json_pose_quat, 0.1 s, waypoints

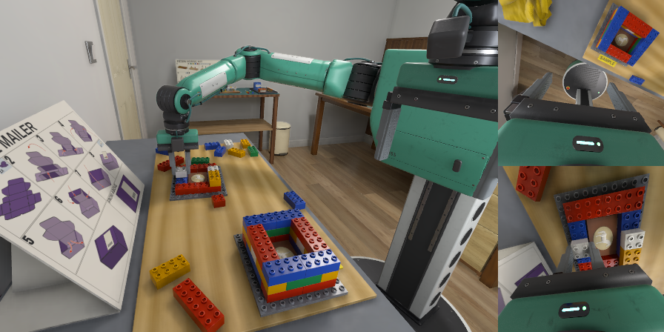R 622 -419 56, 0 -1 -100, -95 32 -1, 30. L 454 134 260, 0 0 -100, 0 -100 0, 110. Base. Camera 799 264 389, -47 -77 -42, -86 51 3
{"right": {"position": [0.622, -0.419, 0.056], "rotation": [0.001, 0.582, -0.813, 0.004], "gripper": 0.030}, "left": {"position": [0.454, 0.134, 0.260], "rotation": [0.001, -1.000, 0.000, 0.001], "gripper": 0.110}, "base": [0.000, 0.000, 0.000]}

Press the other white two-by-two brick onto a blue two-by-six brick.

{"right": {"position": [0.622, -0.419, 0.054], "rotation": [0.001, 0.582, -0.813, 0.001], "gripper": 0.000}, "left": {"position": [0.455, 0.134, 0.259]}, "base": [0.000, 0.000, 0.001]}
